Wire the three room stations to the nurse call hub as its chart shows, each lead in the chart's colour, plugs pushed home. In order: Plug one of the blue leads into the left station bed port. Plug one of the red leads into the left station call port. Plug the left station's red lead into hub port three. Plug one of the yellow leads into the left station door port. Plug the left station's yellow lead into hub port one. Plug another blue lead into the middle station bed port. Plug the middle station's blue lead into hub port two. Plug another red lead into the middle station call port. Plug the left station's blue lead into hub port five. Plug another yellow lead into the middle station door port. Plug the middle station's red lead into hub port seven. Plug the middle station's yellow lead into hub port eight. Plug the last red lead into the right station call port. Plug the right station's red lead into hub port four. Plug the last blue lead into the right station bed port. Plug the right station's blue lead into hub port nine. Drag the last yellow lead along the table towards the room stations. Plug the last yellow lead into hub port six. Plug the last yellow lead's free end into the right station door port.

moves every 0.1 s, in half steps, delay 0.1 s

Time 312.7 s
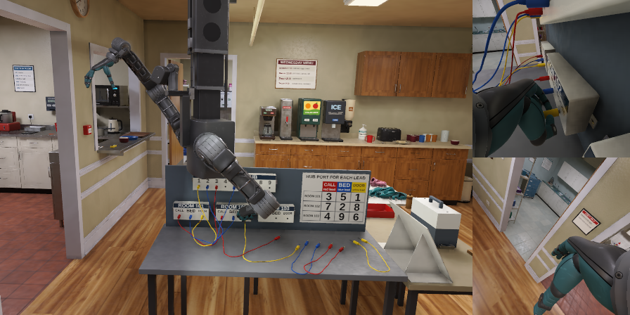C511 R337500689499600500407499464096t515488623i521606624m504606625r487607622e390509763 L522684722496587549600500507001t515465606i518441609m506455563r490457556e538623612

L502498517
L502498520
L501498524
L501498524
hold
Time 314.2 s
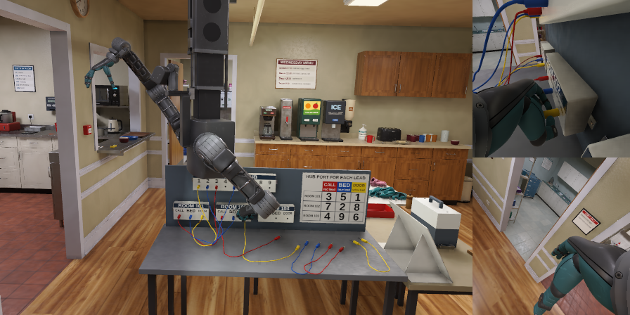C511 R337500689499600500407499464096t515488623i521606624m504606625r487607622e390509763 L521684722497587549600500507006t515468607i518438609m506455563r490457556e538623612

Lt502503499i499497499m500502507r500501505
Lt502500499m500501507r500501506
Lt502498499m500500505r500501505
L500498497i500501500r500501504
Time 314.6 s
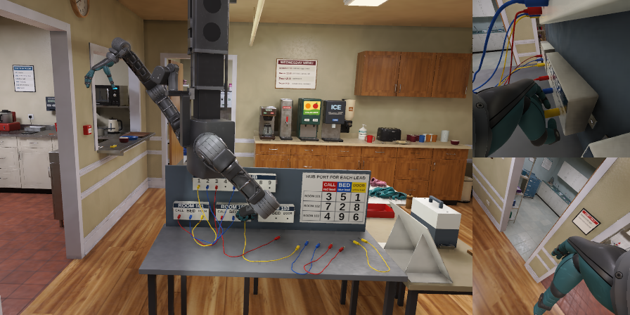C511 R337500689499600500407499464096t515488623i521606624m504606625r487607622e390509763 L522684722497587549600500507012t516472606i517434608m506457571r490459563e538623612

L501494496
L501486493
L500478487t500503500i500498500m500500501
L505468475
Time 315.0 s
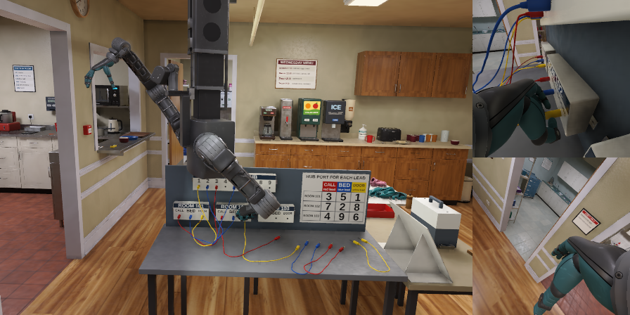C511 R337500689499600500407499464096t515488623i521606624m504606625r487607622e390509763 L522682720497587549600500507012t517472606i517434608m506457574r490459565e539622610

L511466465500504500500t500502500
L527484460500516500500
L542508462500528500500
L553524464500534500500e483506442
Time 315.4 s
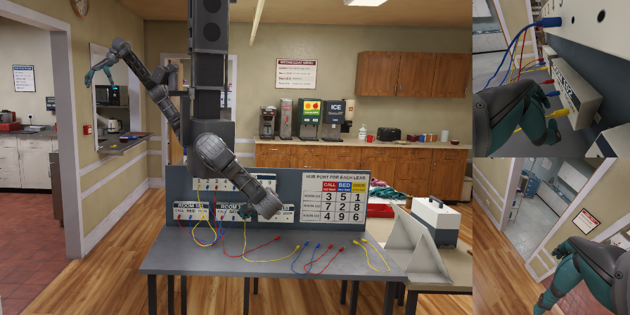C511 R337500689499600500407499464096t515488623i521606624m504606625r487607622e390509763 L527678713502587549600500497014t517474606i517432608m506457574r490459565e540620600

L558526465500536500500
L559528466500536500500
L559526466500536500500
L559528466500536500500
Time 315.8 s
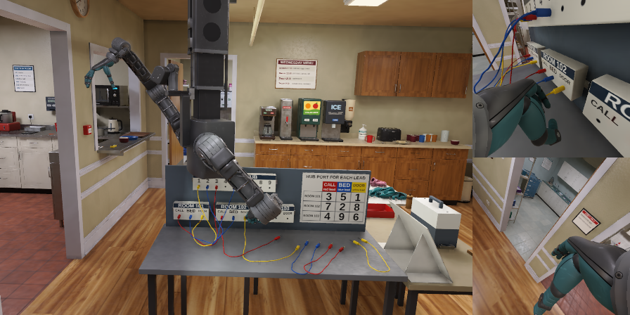C511 R337500689499600500407499464096t515488623i521606624m504606625r487607622e390509762 L538683707512587547597500475014t517474606i517432608m506457574r490459565e537621592

L559528466501536498500
L559528466501536498500
L559526466500536500500
L559526466500536500500
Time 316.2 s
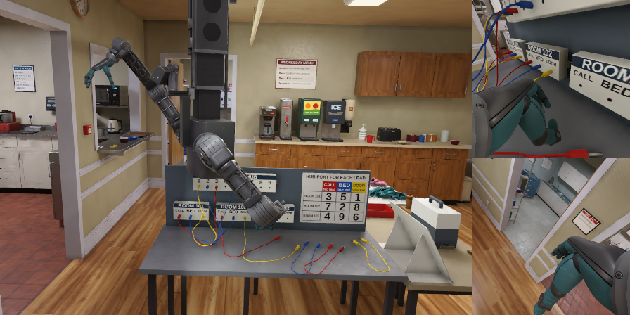C511 R337500689499600500407499464096t515488623i521606624m504606625r487607622e390509762 L552689698525587542586500448014t517474606i517432608m506457574r490459565e534621583

L555526468500534500500
L536518478501522498500
L516508490501510498500
hold
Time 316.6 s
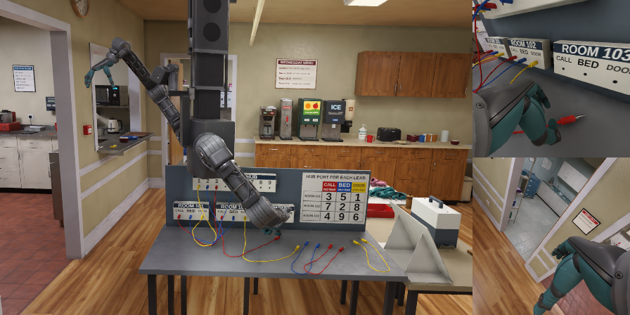C511 R337500689499600500407499464096t515488623i521606624m504606625r487607622e390509762 L560693694532587538576500435014t517474606i517432608m506457574r490459565e532621580

L500500500
hold
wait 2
L511514515500502500500
L523528529
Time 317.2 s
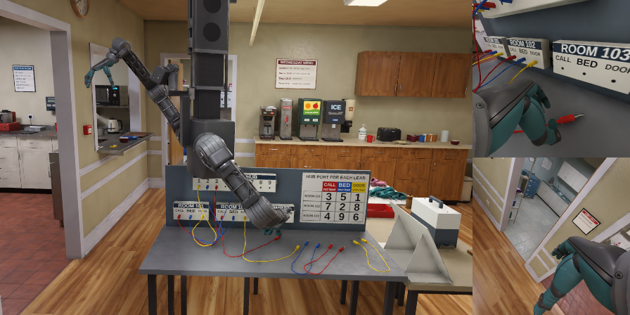C511 R337500689499600500407499464096t515488623i521606624m504606625r487607622e390509763 L560693694533587538576500435014t517474606i517432608m506457574r490459565e532621579

L526534534500502500500
L521532525
L513528513
L506524508500502500500
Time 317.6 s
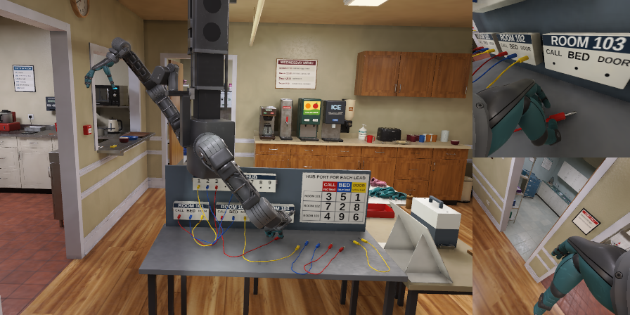C511 R337500689499600500407499464096t515488623i521606624m504606625r487607622e390509763 L565699699533587537575500434014t517474606i517432608m506457574r490459565e532624588

L503522503
L502520501
L502512501
hold
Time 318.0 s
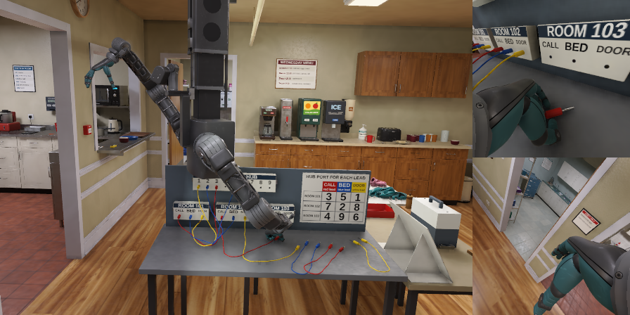C511 R337500689499600500407499464096t515488623i521606624m504606625r487607622e390509763 L566704700533587537574500433014t517474606i517432608m506457574r490459565e531626591

L500502500
hold
Li500501500
Lt500496499i500504499m500500499
L500500500t500492498i501508497m500500497r500500497
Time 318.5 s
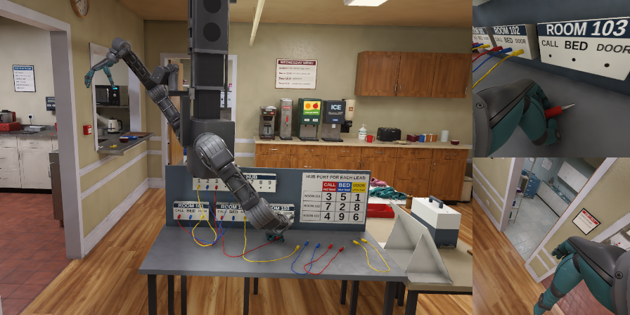C511 R337500689499600500407499464096t515488623i521606624m504606625r487607622e390509763 L566704700533587537574500433014t517474606i517432608m506457574r490459565e531626591

Lt501485494i502514493m500500497
Lt503479490i504518489m500500497r500500497
Li503515492m500500497r500500497
Lt501486494i502512495m500500497
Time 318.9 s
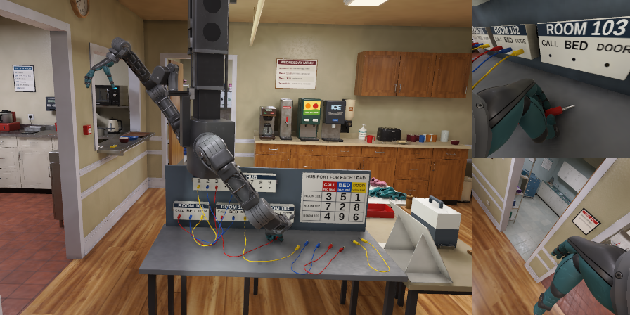C511 R337500689499600500407499464096t515488623i521606624m504606625r487607622e390509763 L566704700533587537574500433002t518466604i518440605m506457571r490459563e531626591

Lt501491496i502509496m500500497r500500497
Lt500496497i501506497m500500497r500499497
Lm500500497
Lt500493497i501510496m500500497r500499497
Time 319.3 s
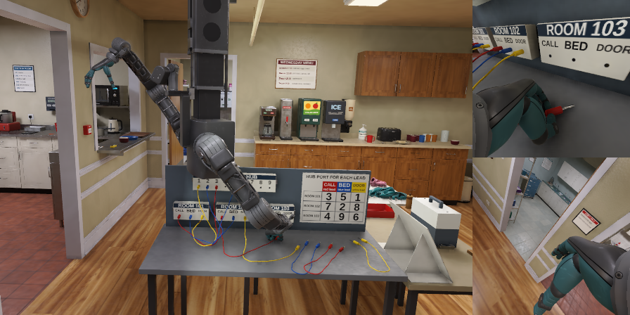C511 R337500689499600500407499464096t515488623i521606624m504606625r487607622e390509763 L566704700533587537574500433001t518464605i519440606m506457567r490459559e531626591

L500496500
L497482497
L497464495t501490496i502509496m500499499r500499499
L496444489
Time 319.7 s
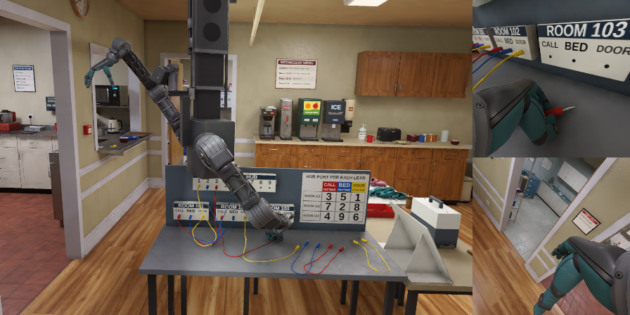C511 R337500689499600500407499464096t515488623i521606624m504606625r487607622e390509763 L565703700533587537574500433001t518465605i518441607m506457564r490458556e532625590

L490430487500496500500
L474416494500484500500e512474466
L457410501500472500500t501490495i502511494m500499499
L447406508500466500500t501487493i502513492
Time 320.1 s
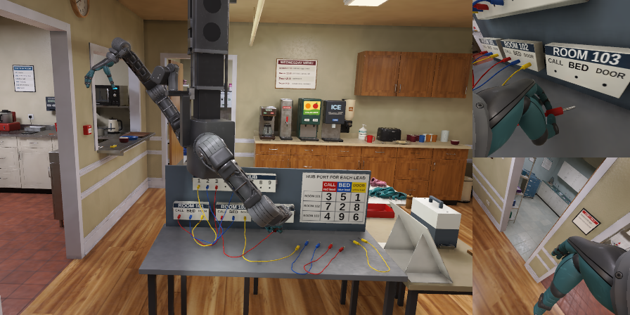C511 R337500689499600500407499464096t515488623i521606624m504606625r487607622e390509763 L563689698532587538577500436001t518465606i519441607m506456563r490457556e534620583

L446406510500466500500t501485492i502515491
L444406508499466502500t502483490i502517489
L446406510499466502500t502481489i503519488
L446406510500466500500t503479487i505520486
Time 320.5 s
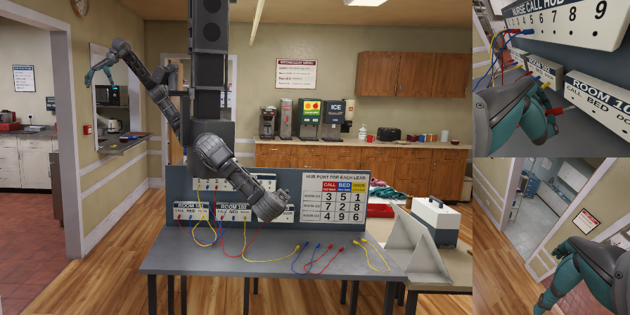C511 R337500689499600500407499464096t515488623i521606624m504606625r487607622e390509762 L551670700522587544590499456002t518465606i518441607m506455562r490457556e539614581

L444406511502466501500
L444406511500468503500
L446408512499468502500i505520485
L449414515500468500500
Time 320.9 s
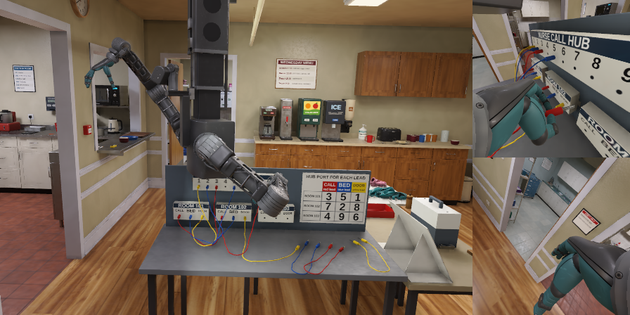C511 R337500689499600500407499464096t515488623i521606624m504606625r487607622e390509762 L539651702511587548598500478002t518465606i518441608m506455562r490457556e544609583

L452426520500468500500e522490546
L468458533t502481488i504519486
L487494541499492502500t501485492i503515490m500500499r500499499
L496510530t501490495i502511493
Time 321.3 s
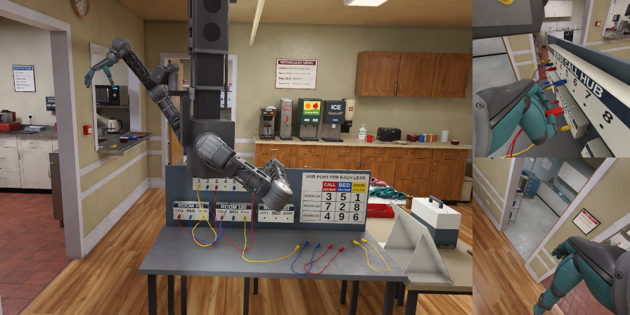C511 R337500689499600500407499464096t515488623i521606624m504606625r487607622e390509763 L530636707502587550600499498002t518465606i518441608m506455562r490457556e548606591

L500506513t500491496i501510494
Lt501491496
Lm500500501r500500501
hold
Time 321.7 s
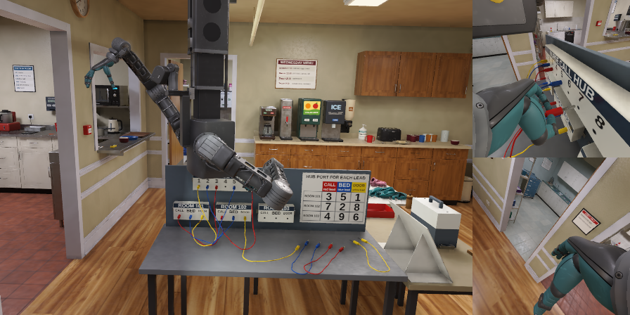C511 R337500689499600500407499464096t515488623i521606624m504606625r487607622e390509763 L529638710501587549600500498002t517465606i518441608m506455561r490456555e549607596

hold
hold
L502504504500498500500
L502510507500496500500
L501512508500494500500
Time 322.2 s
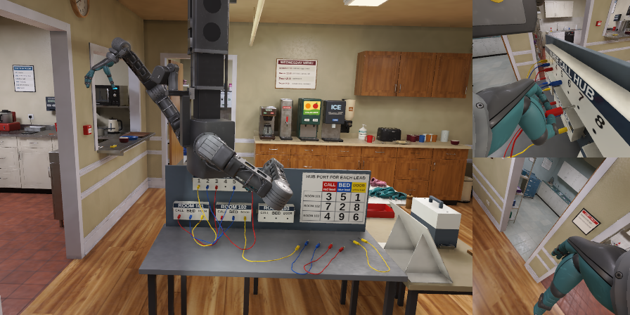C511 R337500689499600500407499464096t515488623i521606624m504606625r487607622e390509763 L530638711500587549600500499002t517465606i518441608m506455562r490456556e549608597

L501512508500494500500
L501508508
L500502510
L500500510
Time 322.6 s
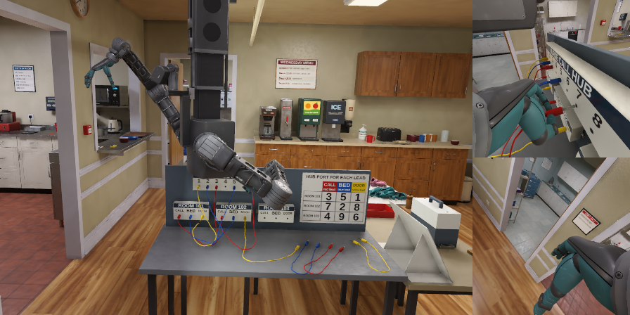C511 R337500689499600500407499464096t515488623i521606624m504606625r487607622e390509763 L530640712499587549600500502002t517465606i518441608m506455562r490456556e549608599

L501500508
L501498506
L500494503
L500494503
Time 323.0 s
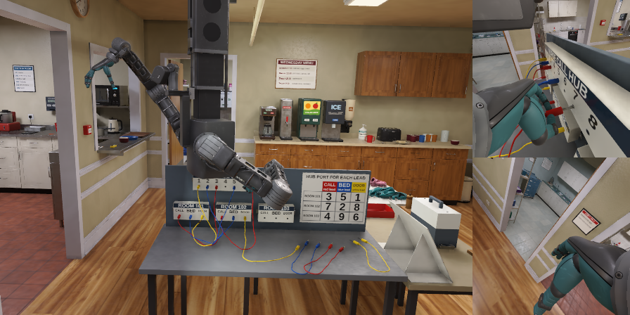C511 R337500689499600500407499464096t515488623i521606624m504606625r487607622e390509763 L530640714499587549600500502002t517465606i518441607m506455562r490456556e549608600

L500494503
hold
hold
L500498500
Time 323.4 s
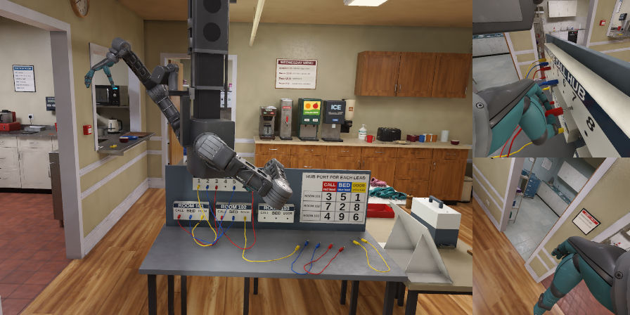C511 R337500689499600500407499464096t515488623i521606624m504606625r487607622e390509763 L530639715499587549600500502002t517465606i518441607m506455562r490456556e549608601

hold
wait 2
L500500503
L501500506
L501500508
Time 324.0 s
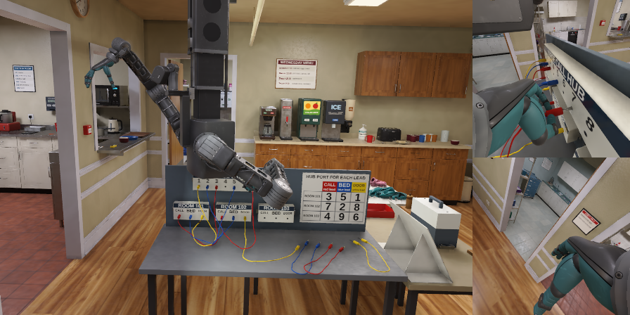C511 R337500689499600500407499464096t515488623i521606624m504606625r487607622e390509763 L530639715499587549600500502002t517465606i518441607m506455562r490456556e550608601

L501500511
L501498514i502511493e497508513
L502498517t502488494i503513491e493514518
L502498520503500500500t502486493i503515490e492516519
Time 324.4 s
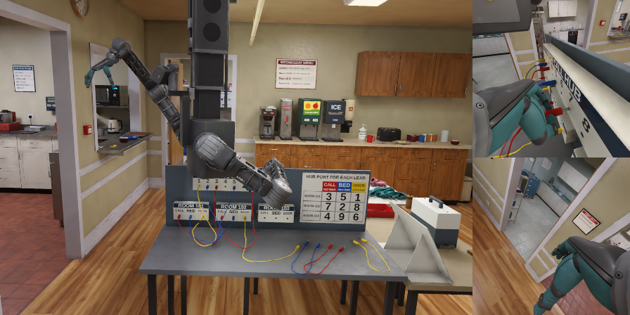C511 R337500689499600500407499464096t515488623i521606624m504606625r487607622e390509763 L530639716499587549600500502002t517465606i518441607m506455562r490456556e549608603

L503498521t503484491i504517488e492514519
L503498521t503482490i504519487e496508520
L502496525t504480488i504520484e498504522
L503496528i505520485
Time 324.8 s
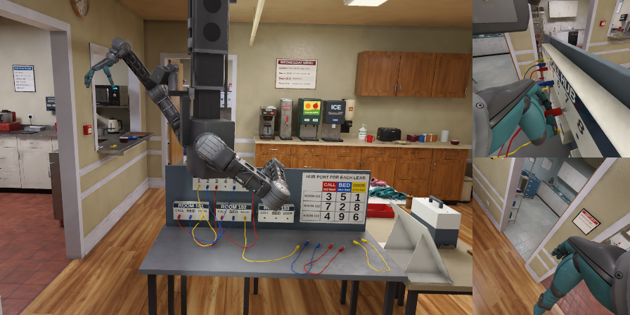C511 R337500689499600500407499464096t515488623i521606624m504606625r487607622e390509762 L530639719498587549600500503001t515464605i518441607m506455562r490456556e548611606

L504496529t506480489
L503496528
L502496525
Lt506479487i505520487
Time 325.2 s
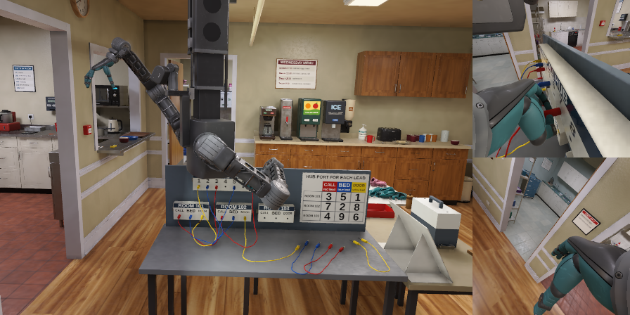C511 R337500689499600500407499464096t515488623i521606624m504606625r487607622e390509763 L530639721498587549600500503001t515464605i518441607m506455562r490456556e548611609

hold
hold
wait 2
L501498508t503489495i502511494
L500500500t501500500i500501500
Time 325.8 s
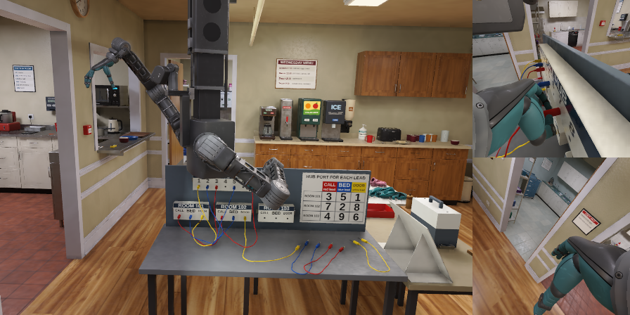C511 R337500689499600500407499464096t515488623i521606624m504606625r487607622e390509763 L530639721498587549600500503001t514464605i518440608m506455562r490456556e548611609

L500502497t500502501i500498500
L500502497t500504501i500496500
Lt499505500i499495500
hold
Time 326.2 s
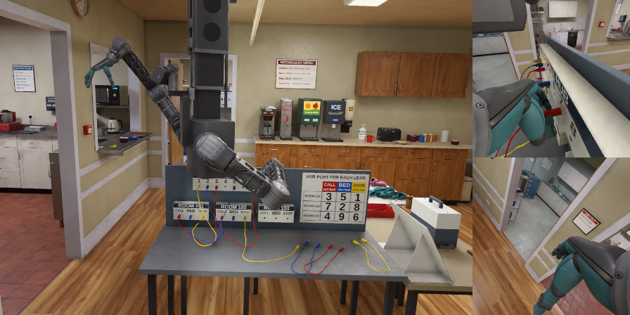C511 R337500689499600500407499464096t515488623i521606624m504606625r487607622e390509763 L530639721499587550600500503004t514466606i518438608m506455562r490456556e548611607

Lt501502500m500501503r500501503
Lt503501501m500502507r500501505
Lt503501501m500502507r500501505
L500498497t502501500m500501507r500501505
